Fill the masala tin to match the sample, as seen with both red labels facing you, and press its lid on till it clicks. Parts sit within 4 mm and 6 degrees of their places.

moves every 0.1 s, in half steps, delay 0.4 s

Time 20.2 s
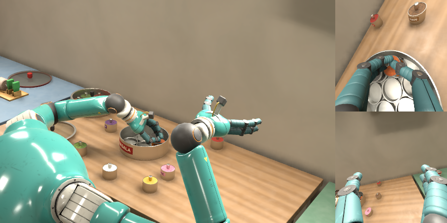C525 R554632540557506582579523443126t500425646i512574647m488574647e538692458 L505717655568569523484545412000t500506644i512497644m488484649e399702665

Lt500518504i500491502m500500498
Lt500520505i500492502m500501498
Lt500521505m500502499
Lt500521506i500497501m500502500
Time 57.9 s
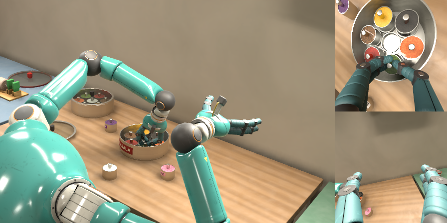C525 R554632540557506582579523443126t500425646i512574647m488574647e538692458 L495718648475590536594532486005t500511645i512495644m488484648e442643651

L500494500t500503501
L498486496t500504501
L490466486502502501500t500502501i500499500
L478448472504508500500t500500501
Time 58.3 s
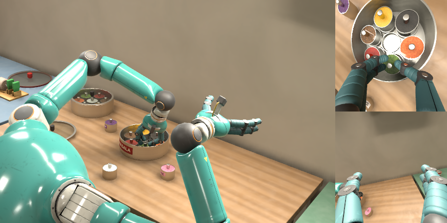C525 R554632540557506582579523443126t500425646i512574647m488574647e538692458 L495718648475590536594532486016t500516645i512485646m488482647e442643651

L463450450509514501500t500499500
L450462434511518502500
L443476426512520503500e492464483
L443488423512518503500e503466476
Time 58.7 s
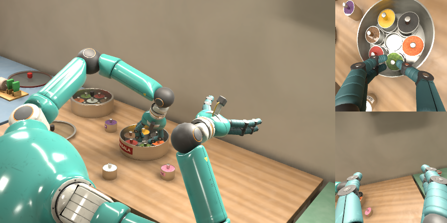C525 R554632540557506582579523443126t500425646i512574647m488574647e538692458 L493711644476589538593532484019t500519646i512484647m488483647e440639650

L441500422512518503500e513472473
L441508422512520503500e525478469
L443516423509520504500e536480459
L446524429509516504500
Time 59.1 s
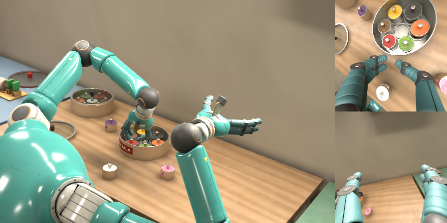C525 R554632540557506582579522443126t500425646i512574647m488574647e538692458 L482705631481585548590535475018t500518646i512483647m488483647e437633648

L460530448506510502500
L476530468502504501500
L490522486
L498512496
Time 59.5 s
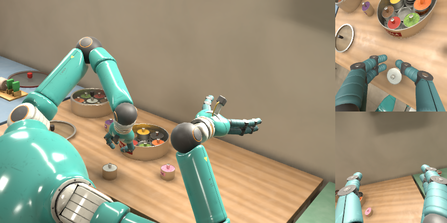C525 R554632540557506582579523443126t500425646i512574647m488574647e538692458 L470707614488580558585539465018t500518646i512483647m488483647e443627640

L500506500
hold
hold
hold
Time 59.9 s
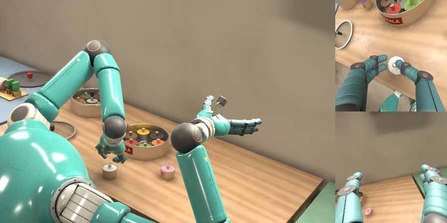C525 R554632540557506582579523443126t500425646i512574647m488574647e538692458 L465712608489579560584540463018t500518646i512483647m488483647e450628634

L502510501
L502518501
L503522499
L503524499t500496500i500504500m500504500
L500518500t500495500i500505500m500505500
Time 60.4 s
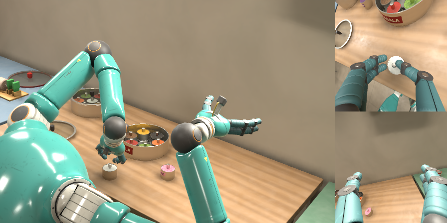C525 R554632540557506582579523443126t500425646i512574647m488574647e538692458 L465713608489579560584540463018t500518646i512483647m488483647e450628634

L500512500t500495500i500505500m500505500
L500506500t500495500i500505500m500505500
L500504500t500495500i500505500m500503500
Lt500495500i500505500m500501499
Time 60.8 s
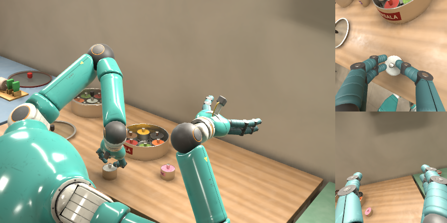C525 R554632540557506582579523443126t500425646i512574647m488574647e538692458 L466717608489579560584540463017t500518646i512484647m488483647e453631634

Lt500501500i500505500
Lt500499499i500501499m500504498
Lt500496498i500502498m500508498
Lt500492497i500504497m500510497
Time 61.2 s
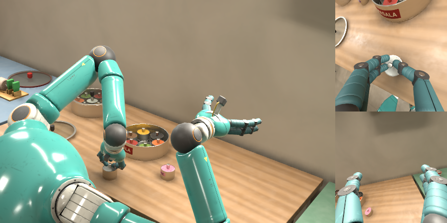C525 R554632540557506582579523443126t500425646i512574647m488574647e538692458 L466719608489579560584540463006t500511645i512490647m488487647e454632634

L500498500t500490496i500505498m500510497
L500492500t500492497i500503499m500509497
L504478505500502500500t500496499i500499501m500507498
L507462514500504500500t500498499i500497501m500507498
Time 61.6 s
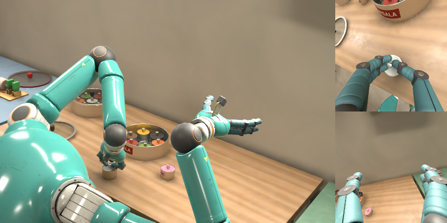C525 R554632540557506582579523443126t500425646i512574647m488574647e538692458 L466719608489579560584540463003t500510645i512494645m488487647e454633634

L516448534500510500500e449472524
L526440555500520500500m500506498e430474536
L537444571500524500500t500495498i500501500m500506498
L541454581501526498500t500494497m500507497
